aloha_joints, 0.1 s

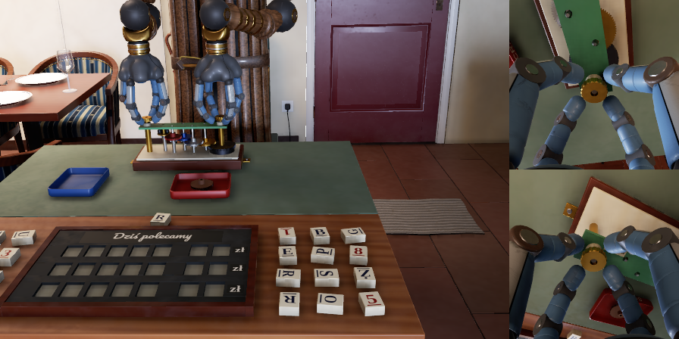R joints -6 -6 0 110 0 -104 -60, 482 -197 902, 0 0 -100, 40 91 0, 38, tips 0 -29 179, 29 0 179, 0 29 179, -29 0 179. L joints -14 2 -15 100 1 -103 60, 496 16 899, -1 0 -100, -86 -51 1, 38, tips 0 28 179, 29 0 179, 0 -29 179, -29 0 179. Torso joints 601. Base. Camera 2003 87 1337, -93 1 -37, 3 100 -3
[-0.251, 0.043, -0.254, 1.748, 0.014, -1.793, 1.041, 0.19, 0.000, 0.028, 0.179, 0.029, 0.000, 0.179, 0.000, -0.029, 0.179, -0.029, 0.000, 0.179, -0.110, -0.111, 0.002, 1.919, 0.003, -1.808, -1.046, 0.20, 0.000, -0.029, 0.179, 0.029, 0.000, 0.179, 0.000, 0.029, 0.179, -0.029, 0.000, 0.179, 0.601, 0.000, 0.000, 0.000]

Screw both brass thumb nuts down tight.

[-0.262, 0.040, -0.242, 1.753, 0.013, -1.790, 1.459, 0.19, 0.000, 0.029, 0.178, 0.030, 0.000, 0.178, 0.000, -0.028, 0.179, -0.029, 0.000, 0.178, -0.140, -0.115, 0.027, 1.922, 0.002, -1.801, -1.459, 0.19, 0.000, -0.029, 0.178, 0.029, 0.000, 0.178, 0.000, 0.029, 0.179, -0.029, 0.000, 0.178, 0.601, 0.000, 0.000, 0.000]
